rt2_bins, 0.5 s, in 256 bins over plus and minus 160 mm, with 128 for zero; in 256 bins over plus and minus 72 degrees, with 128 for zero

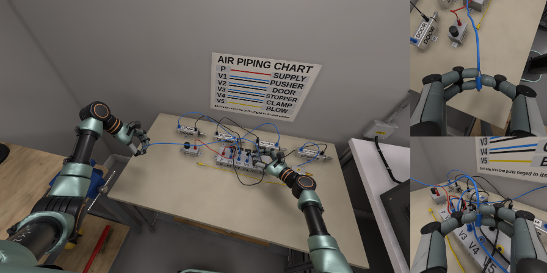R 631 -179 114, 78 59 -22, 60 -80 -1, 3, tips 0 -11 128, 12 8 130, -12 10 130. L 563 298 174, 10 -51 -86, -98 -19 0, 3, tips 0 11 128, 12 -9 130, -12 -10 130. Base. Camera 132 8 769, 66 6 -75, 10 -100 0

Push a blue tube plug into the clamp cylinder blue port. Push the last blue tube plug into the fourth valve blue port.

0 129 128 113 128 127 127 255 128 128 128 128 128 128 128 128 128 134 128 127 127 128 129 255 128 128 128 128 128 128 128 128 128 128 128 128
